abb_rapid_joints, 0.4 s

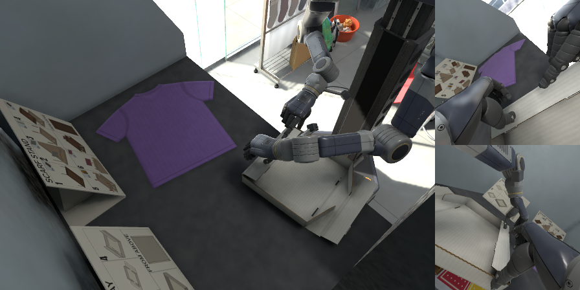R joints -42 -23 -9 120 -53 -51 56, 365 -32 838, 46 8 -89, 87 14 47, 75, tips 15 -17 121, 15 104 124, 6 43 74, -10 40 66, -21 39 60. L joints 3 36 -26 72 53 -80 -57, 511 -31 833, 2 -13 -99, -15 98 -14, 28, tips 13 -25 124, 21 -68 126, 4 -68 125, -12 -69 121, -27 -71 109. Torso joints 559. Base. Camera 970 356 1738, -34 -47 -82, -77 64 -4
T_ROB_R: MoveAbsJ [-41.9,-22.8,-9.2,119.9,-52.9,-51.5,56.4], vmax, fine, tool0;
T_ROB_R: g_MoveTo 75.1;
T_ROB_R: Set_thumb [15.0,-16.5,121.4];
T_ROB_R: Set_index [15.5,104.1,124.3];
T_ROB_R: Set_middle [6.0,43.1,73.9];
T_ROB_R: Set_ring [-10.0,40.1,66.4];
T_ROB_R: Set_little [-21.4,38.9,59.6];
T_ROB_L: MoveAbsJ [2.9,36.4,-26.5,72.0,53.3,-79.7,-56.5], vmax, fine, tool0;
T_ROB_L: g_MoveTo 27.7;
T_ROB_L: Set_thumb [13.2,-25.5,124.1];
T_ROB_L: Set_index [20.7,-68.2,125.7];
T_ROB_L: Set_middle [4.0,-68.3,125.4];
T_ROB_L: Set_ring [-12.3,-68.9,121.4];
T_ROB_L: Set_little [-27.2,-71.4,109.2];
Set_torso [558.9];
Set_base [0.0,0.0,0.0];

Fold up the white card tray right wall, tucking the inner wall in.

T_ROB_R: MoveAbsJ [-41.9,-22.8,-9.2,119.7,-53.4,-51.1,56.8], vmax, fine, tool0;
T_ROB_R: g_MoveTo 57.4;
T_ROB_R: Set_thumb [15.3,-5.5,125.1];
T_ROB_R: Set_index [15.6,105.2,123.8];
T_ROB_R: Set_middle [5.9,43.2,74.0];
T_ROB_R: Set_ring [-10.1,40.1,65.7];
T_ROB_R: Set_little [-21.5,39.2,59.4];
T_ROB_L: MoveAbsJ [3.0,36.2,-26.4,71.8,53.4,-79.5,-56.8], vmax, fine, tool0;
T_ROB_L: g_MoveTo 29.7;
T_ROB_L: Set_thumb [13.9,-23.4,124.0];
T_ROB_L: Set_index [20.7,-68.4,125.8];
T_ROB_L: Set_little [-27.3,-71.4,109.2];
Set_base [0.1,0.0,0.0];
